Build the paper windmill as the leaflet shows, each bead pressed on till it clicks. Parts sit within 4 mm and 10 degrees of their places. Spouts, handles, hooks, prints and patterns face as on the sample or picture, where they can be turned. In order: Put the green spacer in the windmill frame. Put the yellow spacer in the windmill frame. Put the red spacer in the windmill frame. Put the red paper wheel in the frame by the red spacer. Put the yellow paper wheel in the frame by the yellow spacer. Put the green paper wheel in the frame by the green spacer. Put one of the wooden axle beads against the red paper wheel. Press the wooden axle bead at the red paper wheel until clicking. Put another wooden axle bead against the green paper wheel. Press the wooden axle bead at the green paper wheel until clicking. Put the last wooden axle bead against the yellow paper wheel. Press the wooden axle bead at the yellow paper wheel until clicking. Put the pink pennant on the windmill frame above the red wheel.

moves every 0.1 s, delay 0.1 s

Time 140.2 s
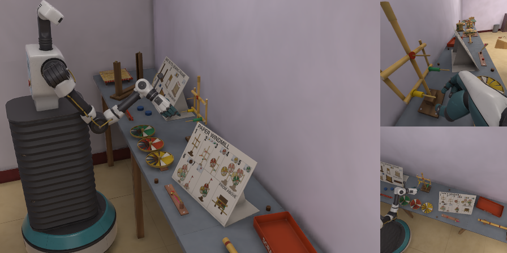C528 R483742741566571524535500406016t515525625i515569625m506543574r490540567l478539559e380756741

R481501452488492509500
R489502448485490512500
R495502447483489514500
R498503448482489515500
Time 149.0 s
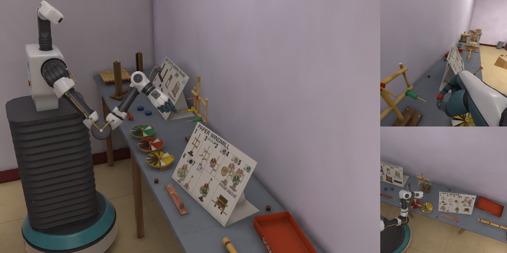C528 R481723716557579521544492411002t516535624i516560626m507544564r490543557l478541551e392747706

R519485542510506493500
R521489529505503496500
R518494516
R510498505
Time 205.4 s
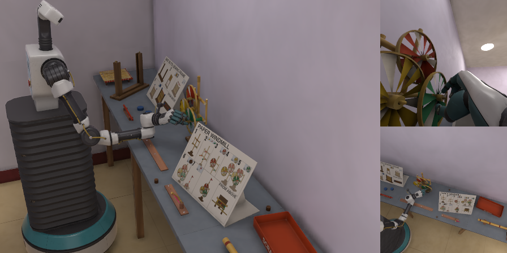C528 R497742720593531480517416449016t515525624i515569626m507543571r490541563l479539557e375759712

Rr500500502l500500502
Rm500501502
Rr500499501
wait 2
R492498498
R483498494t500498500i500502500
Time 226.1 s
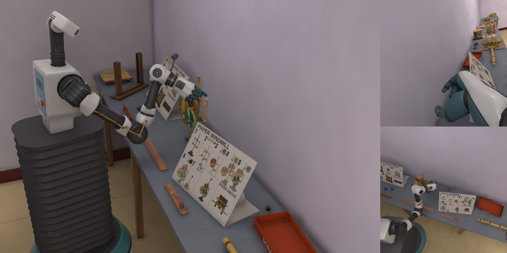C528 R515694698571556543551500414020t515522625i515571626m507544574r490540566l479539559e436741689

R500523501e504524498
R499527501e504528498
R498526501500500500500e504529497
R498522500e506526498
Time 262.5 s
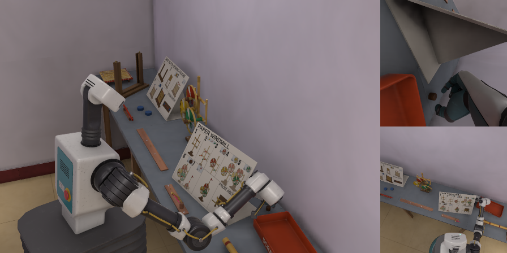C528 R583775599550578537441500580015t515526624i516567625m506543573r490540565l478539559e505758535

R498511500t500498501i500502501m500500502r500500501l500500501
R499507500500500499500t500503500i500496500m500500499r500500499l500500499
R499503500t500497501i499503501m500500501r500500501l500500501
Rt500503499i500497499r500501500l501500500
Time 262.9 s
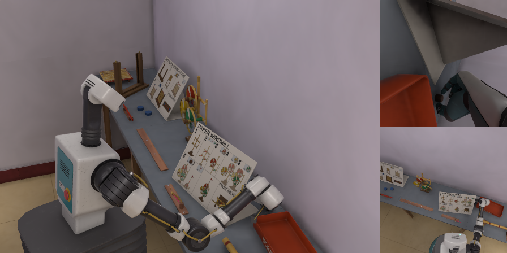C528 R582780599550578538440500580012t515528624i516566625m506543573r490540565l479539559e504759535

Rt500498501i500502501r500500501l500500501
Rt500503500i500496500
Rt500502501
Rt500504500i500495500
Rt500499500i500499500
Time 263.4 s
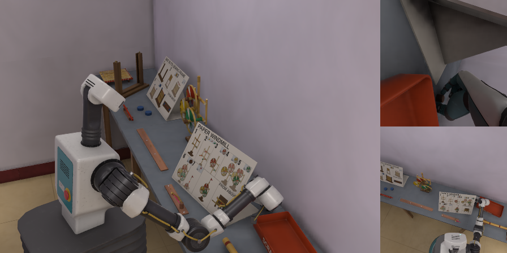C528 R582781599551578538440500580009t515530624i516563625m506543574r490540566l478539560e504759535

Rt500505499i500495499r500500499l501500499
Rt501509497i502490497m500500497r500500497l501500497
Rt501513496i502488496
Rm500500497r500500497
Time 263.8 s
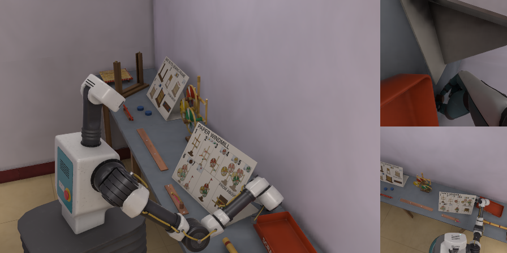C528 R583780599551577538440500580006t515531624i516561625m506543573r490540565l479539559e504759535

Ri501488496m500500497r500500497l501500497
Rt501511497m500500497
Rm500500497r500500497
Rm500500497r500500497l500500498
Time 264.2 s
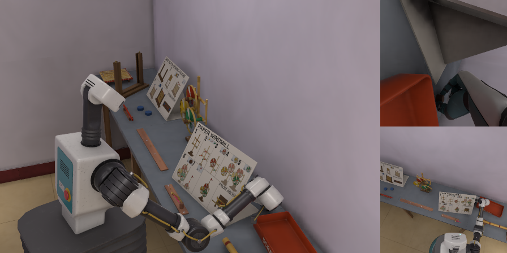C528 R583780599551577538440500580005t515532624i516560625m506544569r490540561l479539555e504759535

hold
Rt501512497i502489497m500500497r500501497l500501498
hold
Rm500500497l500501499
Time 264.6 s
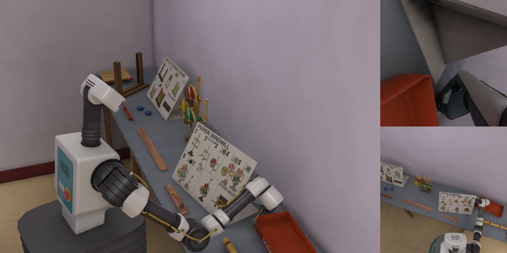C528 R583780599551577538440500580005t515532624i516560625m506544566r491540558l479540553e504759535

R498495500
R498488500m500501498r499501499l500501499
R498478497
R498467491
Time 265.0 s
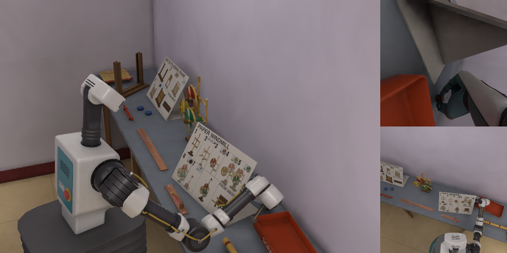C528 R582778599551577538440500580005t515532624i516560625m506544563r490541557l479541551e504759534

R497462478r500502499
R494460464
R489462454
R483464451
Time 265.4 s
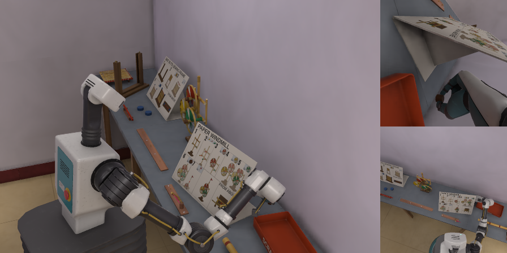C528 R581764589551577538440500580005t515532624i516560625m506545563r490543556l479541551e507756526

R474466457
R466465468
R461463479
R462463486
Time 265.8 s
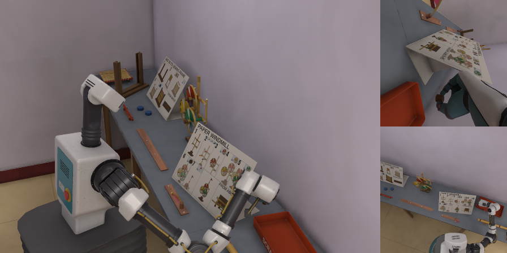C528 R570750573551577537440501580005t515532624i516560625m506545563r490543556l479541551e507750500

R469469490
R481479493
R491488496
hold
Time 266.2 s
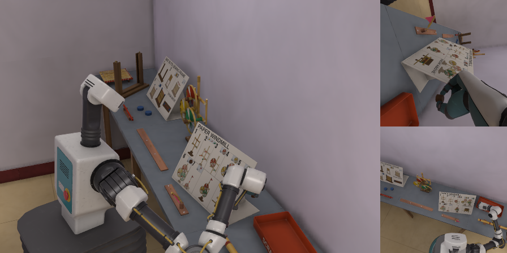C528 R560739569551577537440501580005t515532624i516560625m506545563r490543556l479541551e505739483

R499497500
R499498500
Rt502511497l500501500
hold
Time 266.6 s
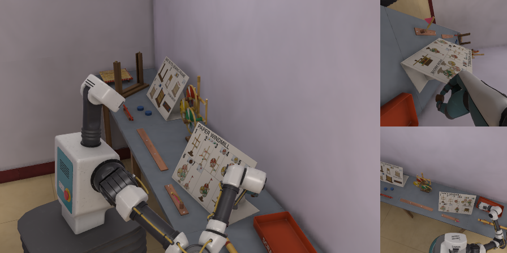C528 R560739569551578538440500580005t515532624i516560625m506545563r490543556l479541551e505737481

R498494501e500496500
R498486500e499492502
R498478500e498486504
R498473500e498483506
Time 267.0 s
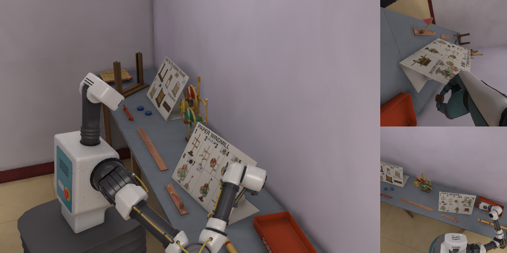C528 R559735569551577538440500580006t515532624i516560625m506545563r490543556l478542551e505735481

R499469500e499482508
R499473501500500500500e499483508
R499477501e498483506
R499478501e497483505
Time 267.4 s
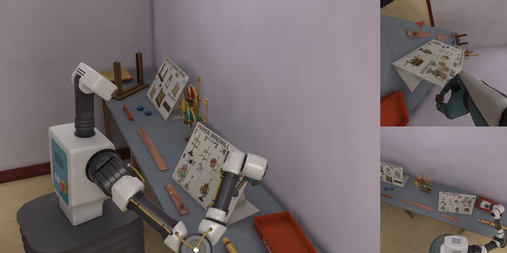C528 R559725569551577538440500580006t515532624i516560625m506545563r490543556l478542551e505729485

R499477500e497481505
R499477501e497481505
R499477501e497480504
R499477501e497480504
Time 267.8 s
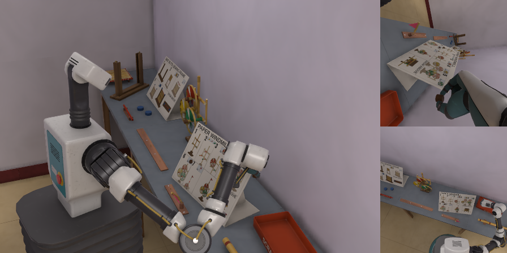C528 R559716569551577538440500580006t515532624i516560625m506545563r490543556l478542551e504722488

R499475501e498478503
R498476501e498479503
R499478501e498480502
R499483500e496481501
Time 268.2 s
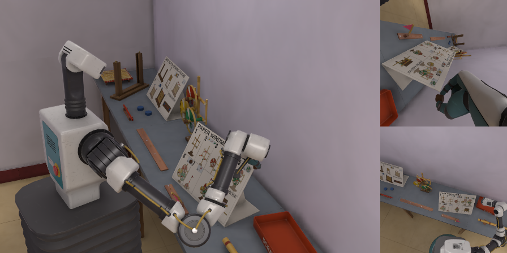C528 R559707569551577538440500580006t515532624i516560625m506545563r490543556l478542551e503714490

R499489500e496485499
Re497491498
hold
hold
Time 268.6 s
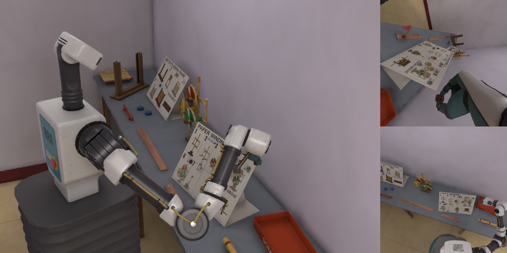C528 R559704569551577538440500580006t515532624i516560625m506545563r490543556l478542551e502708491

hold
hold
R498497501
B500503500
B502511499
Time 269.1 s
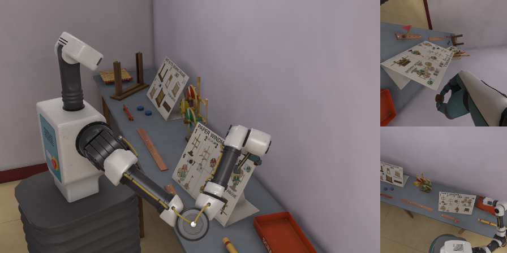C528 R560704569551577538440500580006t515532624i516560625m506545563r490543556l478542551e502708491

B504521497
R497497504499500500500 B505531496
B506539495
B508548494
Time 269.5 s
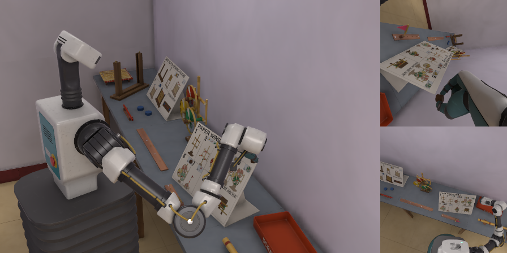C528 R556704574551577538441500581006t515532624i516560625m506545563r490543556l478542551e498709498

B509554493
B510560493
B511564492
B512566492
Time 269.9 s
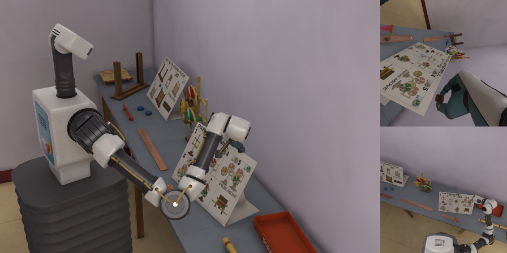C528 R546703593552578536442500582006t515532624i516560625m506545563r490543556l478542551e487709517

B512568491
B512569491
B511567491
B510565492
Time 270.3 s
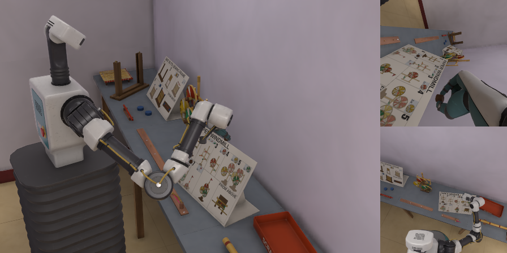C528 R535704616552578535445500583006t515532624i516560625m506545563r490543556l478542551e473708541

B510561493
B509554494
B508547494
B507539495
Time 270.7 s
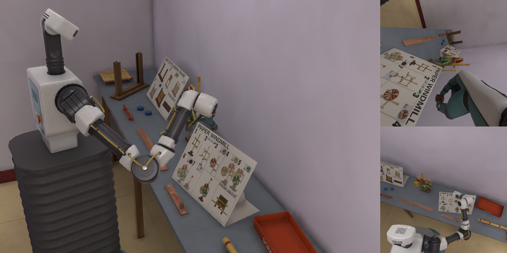C528 R524703637553578534446500584006t515532624i516560625m506545563r490543556l478542551e461708563

B505530496
B503521497
B502512498
B501506499
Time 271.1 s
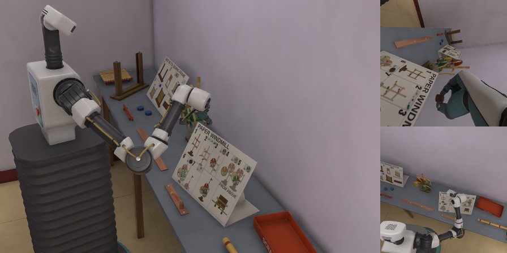C528 R519704648554578533448500585006t515532624i516560625m506545563r490543556l478542551e455708574

B500508499
B501517498
B502529497
B503539496
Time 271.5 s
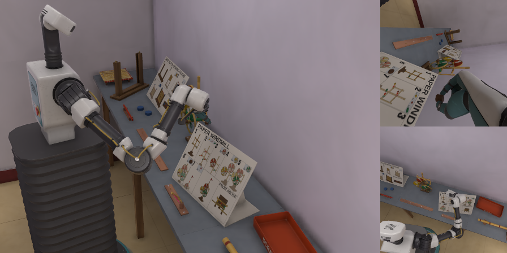C528 R518704649553578533448499585006t515532624i516560625m506545563r490543556l478542551e453708579

B504547495
B505553493
B505559492
B505564492
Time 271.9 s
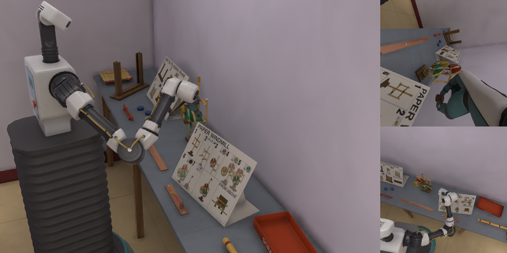C528 R508703666554578532449500586006t515532624i516560625m506545563r490543556l478542551e444709596

B505567492
B506569492
B506569492
B506569492
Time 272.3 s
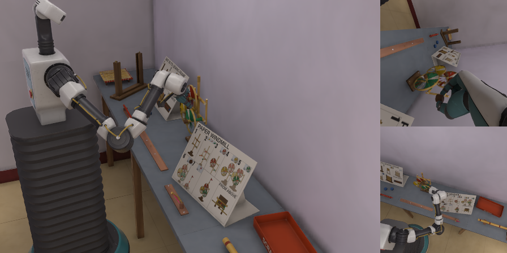C528 R497703688555578531451500587006t515532624i516560625m506545563r490543556l478542551e430708619

B505566492
B505562492
B505556493
B504550494
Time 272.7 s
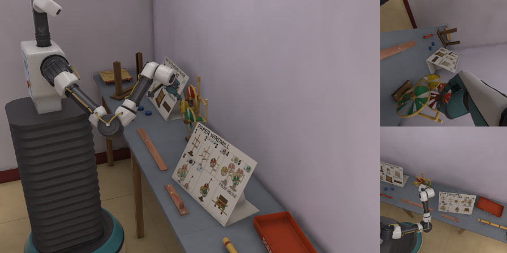C528 R485703711556578529453500588006t515532624i516560625m506545563r490543556l478542551e417708642

B503542495
B503535495
B502526497
B501515498
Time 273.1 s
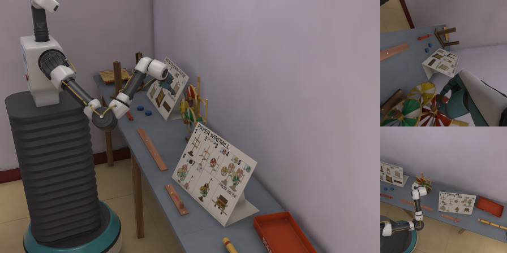C528 R478704725556578528455500589006t515532624i516560625m506545563r490543556l478542551e408708658

hold
hold
hold
hold
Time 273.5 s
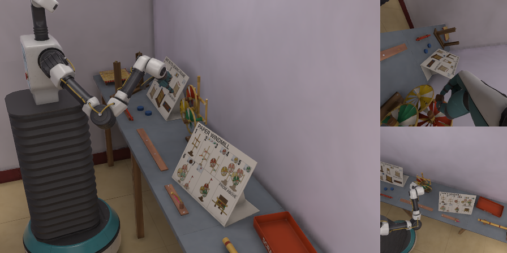C528 R477704728556578528455500589006t515532624i516560625m506545563r490543556l478542551e406708662

hold
hold
hold
hold
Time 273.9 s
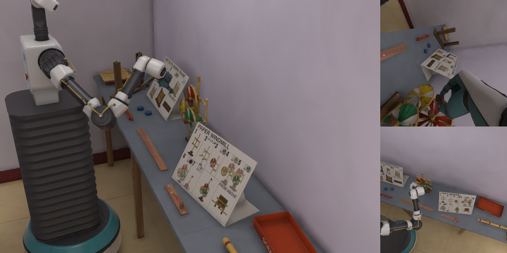C528 R477703729556578528455500589006t515532624i516560625m506545563r490543556l478542551e407708662

hold
hold
hold
R498502502500502502500
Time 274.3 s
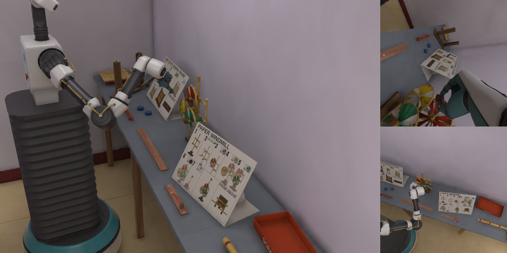C528 R477704728556578528455500589006t515532624i516560625m506545563r490543556l478542551e406708662

R497506503501505504500
R497508504501510508500
R497508504502514511500
R498507504503517514500
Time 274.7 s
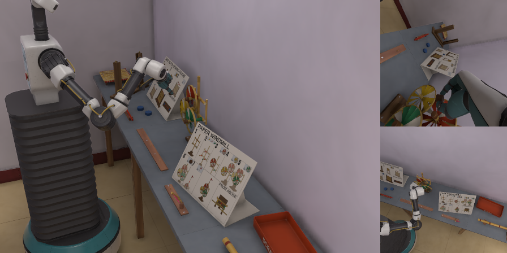C528 R476706729554581525462497592006t515532624i516560625m506545563r490543556l478542551e406710663

R498507504503519516500
R499506504503520516500
R499506504504521515500
R499506503505521515500
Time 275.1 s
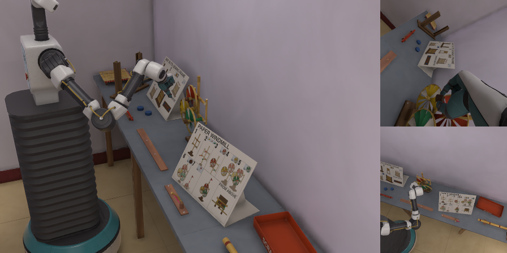C528 R476710730541590517488487598006t515532624i516560625m506545563r490543556l478542551e405714667

R499506503505521516500
R499506502505520516500
R499507503505520515500
R499507502505521514500
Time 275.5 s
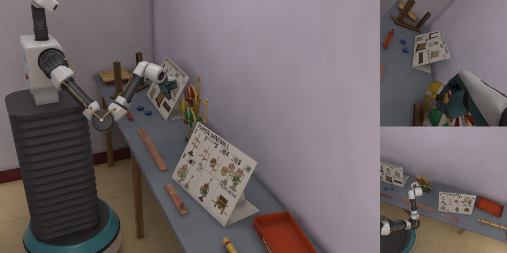C528 R475713731524596514520481596006t515532624i516560625m506545563r490543556l478542551e404717670

R498507503506521514500
R499506502506521514500
R499506502506521514500
R499507502506521514500
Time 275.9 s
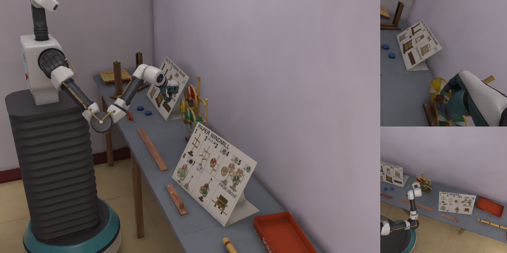C528 R475717732509598517550480584006t515532624i516560625m506545563r490543556l478542551e402720672

R498507502507521514500
R499507501507521514500
R499507501507521513500
R498508501507521513500
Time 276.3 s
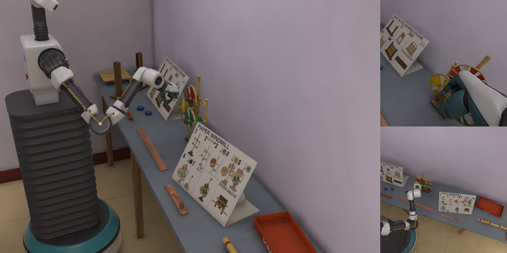C528 R474720732496596526576486564006t515532624i516560625m506545563r490543556l478542551e400723673

R498507502508521512500t503511497i501489496
R498508502508521512500
R498508502508522512500
R498508501508522512500
